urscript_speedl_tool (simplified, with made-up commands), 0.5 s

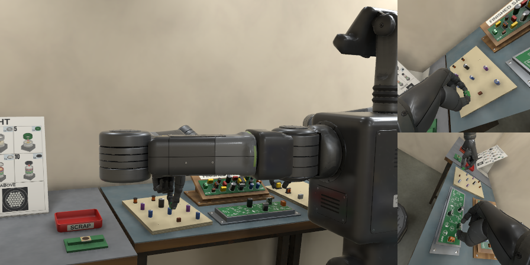R 278 406 1311, -1 100 -1, -99 -1 -15, 9, tips 15 29 124, 16 63 125, 6 43 74, -10 41 65, -21 39 59. L -51 428 1155, 0 100 0, 48 0 -88, 3, tips 15 -34 124, 17 -59 126, 6 -45 62, -10 -43 56, -22 -41 51. Camera 1301, 1 19 98, 100 -6 0

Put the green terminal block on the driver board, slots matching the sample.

right: speedl(in_tool([-0.139, -0.197, 0.001, 0.01, -0.01, 1.02]), a=5)
right: rq_move(234)
right: set_thumb([-0.002, -0.005, 0.003])
right: set_index([-0.002, 0.008, 0.003])
right: set_middle([0.000, 0.000, 0.000])
right: set_ring([0.000, 0.000, 0.000])
right: set_little([0.000, -0.001, 0.002])
left: speedl(in_tool([0.159, 0.001, -0.016, 0.02, 0.00, 0.02]), a=5)
left: rq_move(255)
left: set_thumb([0.000, 0.000, 0.000])
left: set_index([0.000, 0.000, 0.000])
left: set_middle([0.000, 0.000, 0.000])
left: set_ring([0.000, 0.000, 0.000])
left: set_little([0.000, 0.000, 0.000])
